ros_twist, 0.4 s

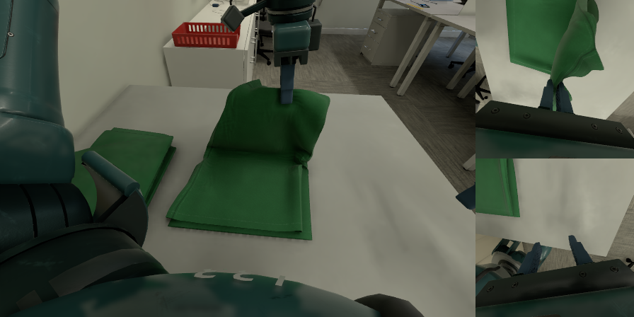R 415 -132 943, -18 19 -96, 68 -69 -26, 54. L 443 179 984, 6 -11 -99, 87 49 0, 8. Base. Head 35 45. Camera 96 47 1176, 58 40 -71, 57 -82 0

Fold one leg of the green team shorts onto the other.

right_twist: {linear: {x: 0.000, y: 0.000, z: 0.000}, angular: {x: 0.00, y: 0.00, z: 0.00}}
right_gripper: {position: 0.054}
left_twist: {linear: {x: -0.079, y: -0.042, z: -0.004}, angular: {x: 0.02, y: -0.04, z: -0.02}}
left_gripper: {position: 0.004}
cmd_vel: {linear: {x: 0.000, y: 0.000}, angular: {z: 0.000}}
head: {pan: 0.00, tilt: 0.00}
